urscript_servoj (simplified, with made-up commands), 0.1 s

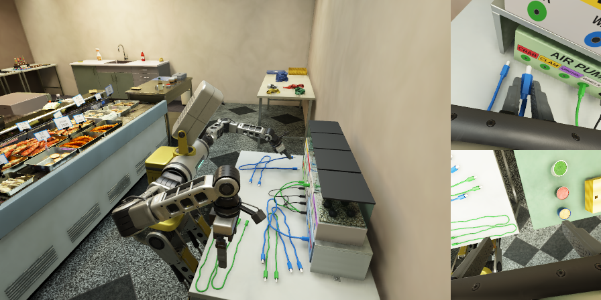R joints 165 69 -138 87 -69 115 -168, 350 -460 362, 0 0 -100, 0 -100 0, 110. L joints 49 85 -55 93 -114 47 31, 509 538 131, 65 17 -74, 26 -97 0, 16. Torso joints 378. Base. Camera 475 -956 911, -22 87 -45, 97 24 -2
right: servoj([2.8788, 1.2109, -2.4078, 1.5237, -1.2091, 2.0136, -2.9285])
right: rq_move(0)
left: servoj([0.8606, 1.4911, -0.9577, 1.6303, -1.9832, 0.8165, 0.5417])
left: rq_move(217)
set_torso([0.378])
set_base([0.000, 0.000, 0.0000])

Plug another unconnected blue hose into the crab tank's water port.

left: servoj([0.8834, 1.4881, -0.9258, 1.7898, -2.0364, 0.9140, 0.6362])
left: rq_move(254)
